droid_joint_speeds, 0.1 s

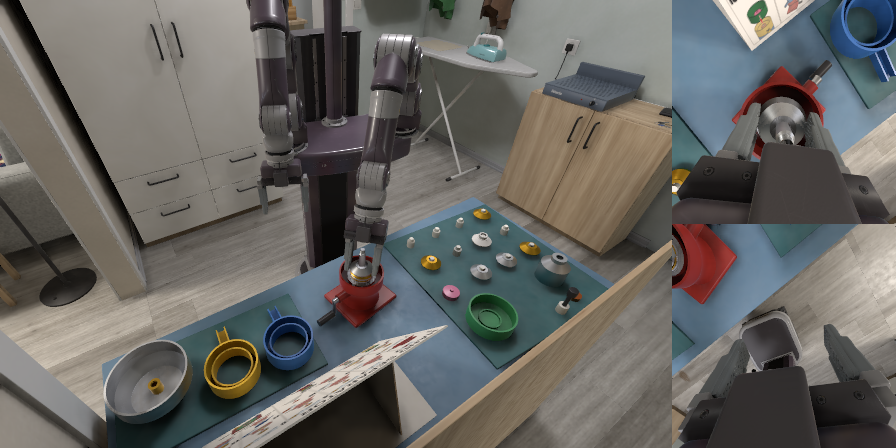R joints 12 -11 33 129 0 20 0, 309 -245 211, 14 -3 -99, -21 -98 0, 94. L joints -34 38 21 87 -2 9 2, 499 -102 129, 35 -23 -91, -55 -84 0, 57. Torso joints 700. Base. Camera 1025 -317 740, -74 21 -64, 29 96 -1

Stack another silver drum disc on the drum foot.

[0.00, 0.00, 0.00, 0.00, 0.00, 0.00, 0.00, 0.00, 0.00, 0.00, 0.00, 0.00, 0.01, 0.00, -0.01, 0.26, 0.000, 0.000, 0.000, 0.00]
